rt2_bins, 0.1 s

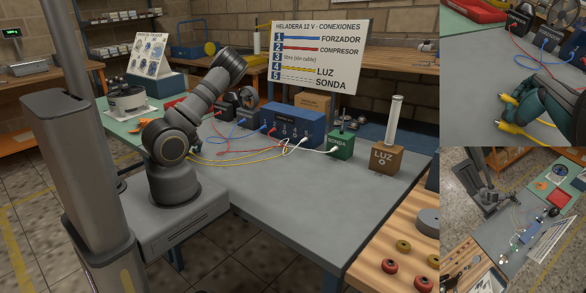R 320 294 0, -16 38 -91, 99 8 -14, 5, tips 15 27 90, 15 52 91, 5 37 62. Base. Camera -266 -611 573, 56 69 -46, 74 -67 -9

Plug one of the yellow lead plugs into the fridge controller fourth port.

0 128 128 128 128 128 128 249 128 128 128 128 127 128 128 128 128 128 128 128
